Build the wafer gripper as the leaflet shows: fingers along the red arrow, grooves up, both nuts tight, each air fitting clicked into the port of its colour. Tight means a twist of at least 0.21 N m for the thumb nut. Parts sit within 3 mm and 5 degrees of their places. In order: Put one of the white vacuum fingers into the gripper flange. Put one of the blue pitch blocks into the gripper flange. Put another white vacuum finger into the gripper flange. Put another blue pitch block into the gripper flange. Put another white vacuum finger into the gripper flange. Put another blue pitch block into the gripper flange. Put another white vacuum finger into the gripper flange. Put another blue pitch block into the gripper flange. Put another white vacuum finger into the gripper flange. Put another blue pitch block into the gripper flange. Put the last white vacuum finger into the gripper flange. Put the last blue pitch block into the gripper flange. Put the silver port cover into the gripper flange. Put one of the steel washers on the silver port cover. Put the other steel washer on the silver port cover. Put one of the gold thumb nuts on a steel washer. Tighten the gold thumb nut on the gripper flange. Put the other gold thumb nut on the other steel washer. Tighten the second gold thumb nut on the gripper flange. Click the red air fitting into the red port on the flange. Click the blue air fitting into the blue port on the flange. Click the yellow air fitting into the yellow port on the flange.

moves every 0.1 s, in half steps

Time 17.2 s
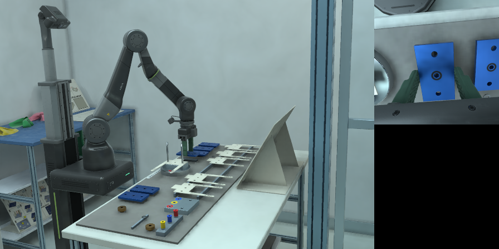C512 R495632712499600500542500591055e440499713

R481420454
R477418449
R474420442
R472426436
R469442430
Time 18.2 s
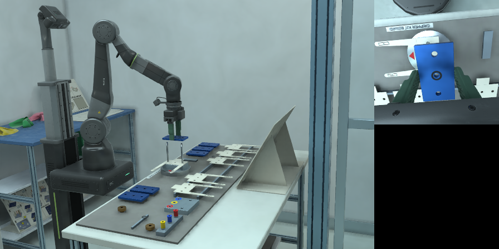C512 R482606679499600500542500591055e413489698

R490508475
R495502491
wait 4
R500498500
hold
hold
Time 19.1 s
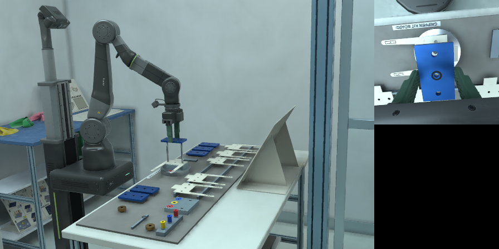C512 R481608676499600500542501591055e414489698

hold
R500504500
R500510500
R498512501
R498512501
hold
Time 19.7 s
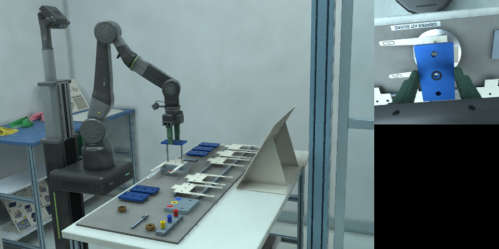C512 R481610676499600500542501591055e416490698

R500502500
hold
hold
R497542500
R497586500
R499598498
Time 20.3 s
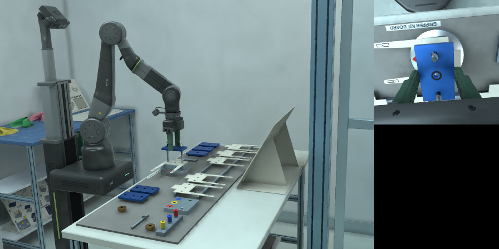C512 R481619676499600500542501591055e423492697

R500582500500500500513
R497550500
R497520500
R497504500
hold
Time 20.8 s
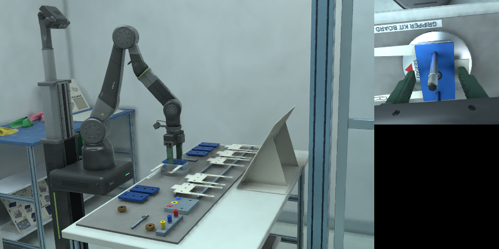C512 R481632676499600500542501591068e434496696

hold
hold
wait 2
R499470498500500500496
R500440497
R501414492
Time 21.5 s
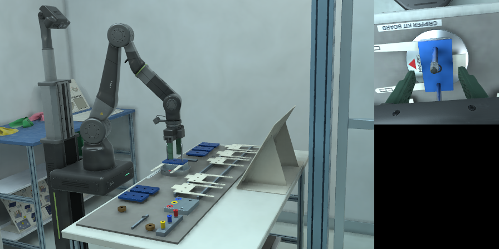C512 R481623676499600500542501591068e429494696

R506406482
R514402466
R521414450500500500500
R531458429
R538510416
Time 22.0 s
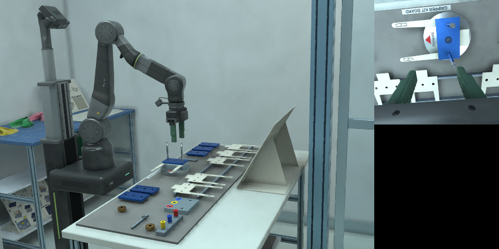C512 R487605663500600500542500591064e418490694

R539552415
R533570425
R523578443
R518576458
R510568474
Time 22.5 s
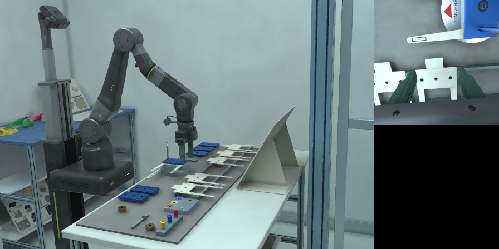C512 R495623647499600500542500591064e438499684

R505556483
R502532493
hold
hold
hold
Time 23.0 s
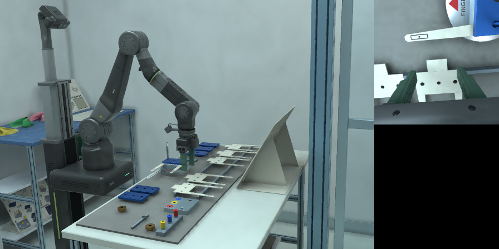C512 R495629645500600500542500591064e444502681

R498528501
R498552501
R498552501
R498534501500500500460
R498520501499500498460
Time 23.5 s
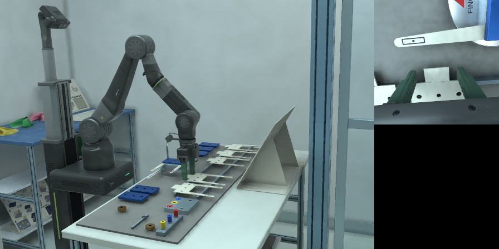C512 R495640645499600500542500591064e450506679

R498510501499500498460
R498502501500500500460
R497500500500500500460
hold
hold
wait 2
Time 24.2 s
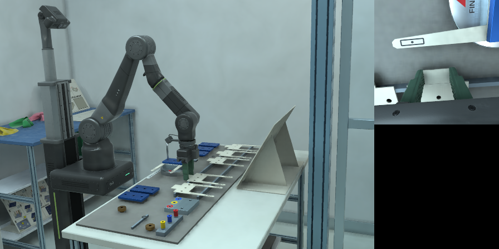C512 R495640645500600499542501591039e451507679

R497472505500506500500
R494446512500514500500
R493432523502524499500
R491436530502532499500
R492440532500536500500
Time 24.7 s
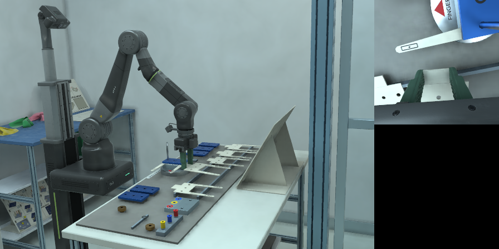C512 R494628650500600500556500583039e442501683

R492444535500536500500
R492448535500536500500
R491450533500538500500
R491452533500538500500
R491456533500536500500
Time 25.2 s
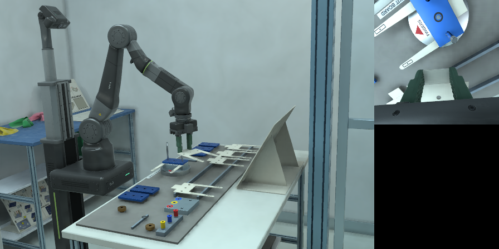C512 R492615658500600500581500558039e430495690

R491462533500536500500
R491468533500536500500
R491474533500536500500
R491480533502536499500
R491486533502538499500
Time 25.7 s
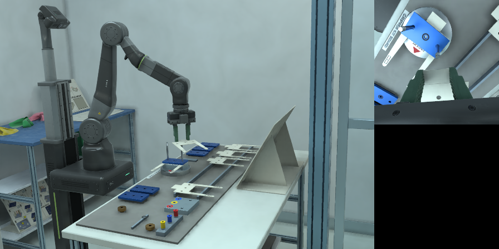C512 R490607667500600500596500528039e422491695

R491490533500538500500
R492496535500536500500
R491498533499536498500
R491502533499536498500
R491506533500536500500
